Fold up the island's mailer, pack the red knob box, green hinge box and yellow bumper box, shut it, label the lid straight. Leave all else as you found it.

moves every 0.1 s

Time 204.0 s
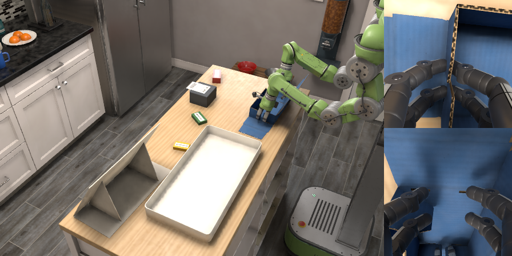C540 R616804685481594471588504454043t519470647i518530647m482529646r482471647e691763665 L587807640485597517547492588000t517505646i518493645m482494645r482506645e651756577

R531501527r500499500
R539497528
R544496524
R542498516
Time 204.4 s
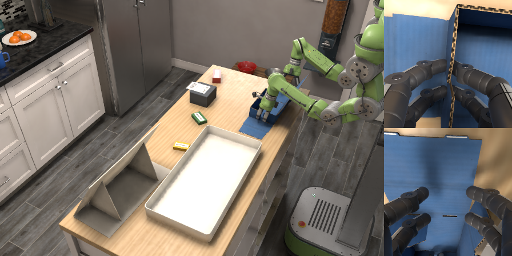C540 R631803696481594471588504453043t519470647i518530647m482529646r482469647e698763664 L587807640486598517547492588000t517505646i518493645m482494645r482506645e651756577

R532501499
R518504484
R500505475
R485503475
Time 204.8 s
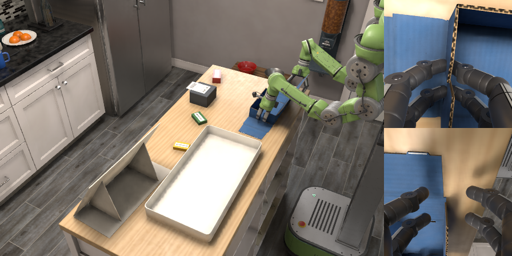C540 R640804692481594472588504453043t519470647i518530647m482529646r482469647e705764659 L587807640485598517547492588000t517505646i518493645m482494645r482506645e651756577

R478501488
R476500504
R472499511
R469499510
